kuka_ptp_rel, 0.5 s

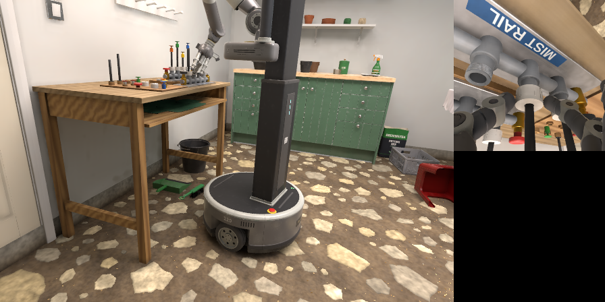R joints -28 44 -59 133 69 76 108, 496 -49 929, 32 39 -86, -72 69 4, 38, tips 0 -32 175, 30 102 174, 0 30 178, -30 103 174. Torso joints 802. Base. Camera -606 1357 999, 49 -81 -32, -85 -52 5

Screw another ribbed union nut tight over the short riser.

PTP_REL {A1 12.01, A2 2.53, A3 12.57, A4 -20.51, A5 -33.32, A6 9.88, A7 -22.59}
GRIP(41.6)
SET_index({index_x 0.0, index_y 16.6, index_z -11.1})
SET_middle({middle_x 0.0, middle_y 1.1, middle_z 0.1})
SET_ring({ring_x 0.0, ring_y 16.6, ring_z -11.3})
